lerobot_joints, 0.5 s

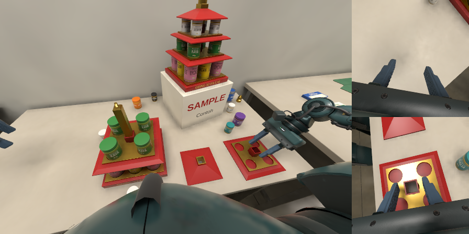R joints 54 101 -73 115 -56 67 -90, 296 -369 795, -2 55 -84, 100 4 0, 49. L joints 104 84 -92 96 -80 94 -46, 412 457 907, 9 -15 -98, -86 -50 0, 61. Torso joints 265. Base. Head -10 44. Camera 110 -14 1197, 71 -12 -69, -17 -99 0
{"right_j1.pos": 54.1, "right_j2.pos": 100.7, "right_j3.pos": -72.8, "right_j4.pos": 114.5, "right_j5.pos": -56.5, "right_j6.pos": 67.0, "right_j7.pos": -90.0, "right_grip.pos": 45, "left_j1.pos": 103.5, "left_j2.pos": 83.6, "left_j3.pos": -91.9, "left_j4.pos": 96.3, "left_j5.pos": -79.8, "left_j6.pos": 94.4, "left_j7.pos": -45.9, "left_grip.pos": 56, "t1.pos": 265.4, "forward.pos": 0.0, "left.pos": 0.0, "turn_left.pos": 0.0, "pan.pos": -9.9, "tilt.pos": 43.9}

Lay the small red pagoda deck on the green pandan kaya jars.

{"right_j1.pos": 52.4, "right_j2.pos": 99.2, "right_j3.pos": -74.8, "right_j4.pos": 113.4, "right_j5.pos": -57.4, "right_j6.pos": 64.1, "right_j7.pos": -91.7, "right_grip.pos": 16, "left_j1.pos": 103.5, "left_j2.pos": 83.6, "left_j3.pos": -91.9, "left_j4.pos": 96.3, "left_j5.pos": -79.8, "left_j6.pos": 94.4, "left_j7.pos": -45.9, "left_grip.pos": 56, "t1.pos": 265.5, "forward.pos": -0.1, "left.pos": 0.0, "turn_left.pos": 0.0, "pan.pos": -9.9, "tilt.pos": 44.0}
